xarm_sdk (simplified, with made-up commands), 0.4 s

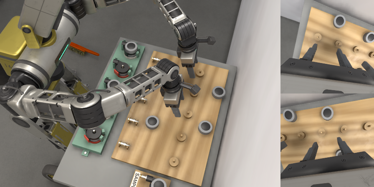R 550 -1 106, 28 1 -96, 9 -100 1, 64. L 558 182 105, 28 1 -96, 10 -100 1, 65. Base. Camera 610 -626 1174, -17 50 -85, 95 32 0
right.set_servo_cartesian([549.8, -1.3, 105.9, 179.3, -16.4, 5.4])
right.set_gripper_position(497)
left.set_servo_cartesian([558.5, 182.2, 105.1, 179.1, -16.2, 5.7])
left.set_gripper_position(501)
base.move(0.0, 0.0, 0.0)

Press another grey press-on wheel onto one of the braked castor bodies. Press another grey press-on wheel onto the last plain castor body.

right.set_servo_cartesian([634.2, -10.2, 99.8, 179.6, -22.9, 0.9])
left.set_servo_cartesian([647.6, 164.8, 99.9, 179.7, -23.3, 1.0])
